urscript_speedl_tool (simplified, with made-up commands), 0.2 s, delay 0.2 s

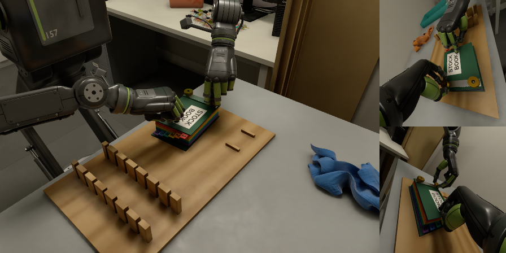R -43 453 574, 41 90 14, 85 -44 30, 0, tips 21 44 80, 17 51 125, 6 44 74, -10 40 67, -23 39 60. L 58 440 649, -1 100 -1, 17 1 99, 13, tips 15 -30 123, 25 -58 125, 1 -57 125, -10 -43 56, -22 -42 51. Base. Camera 1314, -1 64 77, 100 1 0

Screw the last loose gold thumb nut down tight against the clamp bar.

right: speedl(in_tool([0.000, 0.000, 0.000, 0.00, 0.00, 0.00]), a=5)
right: rq_move(255)
right: set_thumb([0.000, 0.000, 0.000])
right: set_index([0.000, 0.000, 0.000])
right: set_middle([0.000, 0.000, 0.000])
right: set_ring([0.000, 0.000, 0.000])
right: set_little([0.000, 0.000, 0.000])
left: speedl(in_tool([-0.004, 0.001, 0.003, -0.03, -0.02, 0.37]), a=5)
left: rq_move(255)
left: set_thumb([0.000, 0.000, 0.000])
left: set_index([-0.003, -0.006, 0.003])
left: set_middle([0.002, -0.024, 0.014])
left: set_ring([0.000, 0.000, 0.000])
left: set_little([0.000, 0.000, 0.000])
set_base([0.000, 0.000, 0.00])
